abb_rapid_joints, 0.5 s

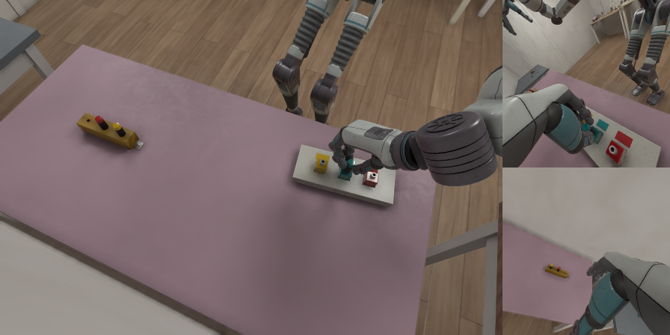R joints 105 64 -40 124 -106 102 -132, 625 -309 409, 0 0 -100, 100 0 0, 119, tips 21 -14 152, 30 130 154, 6 130 155. L joints 123 70 -107 96 128 -69 -87, 635 383 80, 0 0 -100, 19 98 0, 11, tips 22 -42 153, 35 -73 155, 9 -72 154. Torso joints 409. Camera 1023 396 648, -37 -29 -88, -60 80 -1
T_ROB_R: MoveAbsJ [104.8,64.2,-40.3,123.6,-106.3,101.7,-131.6], vmax, fine, tool0;
T_ROB_R: g_MoveTo 119.0;
T_ROB_R: Set_thumb [21.3,-13.6,151.9];
T_ROB_R: Set_index [29.9,129.6,153.6];
T_ROB_R: Set_middle [5.7,130.3,154.5];
T_ROB_L: MoveAbsJ [122.6,69.8,-107.0,95.8,128.1,-69.5,-86.9], vmax, fine, tool0;
T_ROB_L: g_MoveTo 10.5;
T_ROB_L: Set_thumb [22.0,-41.6,152.6];
T_ROB_L: Set_index [34.6,-73.2,154.9];
T_ROB_L: Set_middle [8.9,-71.9,154.0];
Set_torso [408.9];

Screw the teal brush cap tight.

T_ROB_R: MoveAbsJ [104.7,64.3,-40.3,123.6,-106.3,101.7,-131.6], vmax, fine, tool0;
T_ROB_R: Set_thumb [21.2,-13.5,151.9];
T_ROB_L: MoveAbsJ [123.7,76.7,-108.1,104.6,118.8,-51.8,-57.2], vmax, fine, tool0;
T_ROB_L: g_MoveTo 23.5;
T_ROB_L: Set_thumb [21.9,-36.0,153.7];
T_ROB_L: Set_index [33.6,-80.3,154.8];
T_ROB_L: Set_middle [8.9,-79.2,154.1];
